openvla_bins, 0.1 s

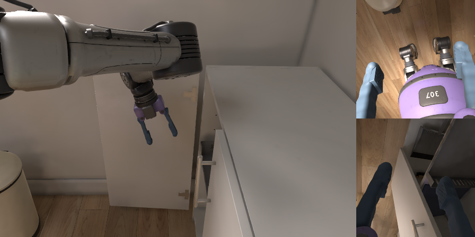R -52 51 952, 32 84 44, 95 -32 -8, 66. L -493 -276 630, -3 83 55, 100 0 6, 100. Camera 755, 3 -83 -55

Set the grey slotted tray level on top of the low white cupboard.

141 141 126 121 129 127 168 128 128 128 128 128 128 255
